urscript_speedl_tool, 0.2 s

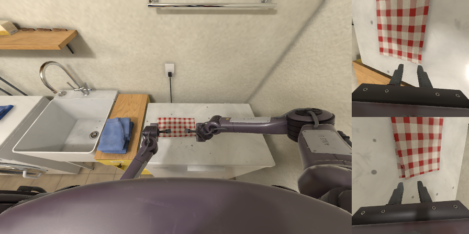R 149 727 359, -1 90 43, 0 -43 90, 33. L -136 727 357, -6 90 43, 0 43 -90, 33. Base. Head 0 56. Camera 1643, 0 83 56, 100 0 0

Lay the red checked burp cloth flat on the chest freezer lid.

speedl(in_tool([-0.029, 0.020, -0.101, 0.19, 0.00, 0.00]), a=5) # right
rq_move(177) # right
speedl(in_tool([-0.038, -0.023, -0.098, -0.19, 0.21, 0.00]), a=5) # left
rq_move(179) # left
set_base([0.000, 0.000, 0.00])
set_head([0.00, 0.00])
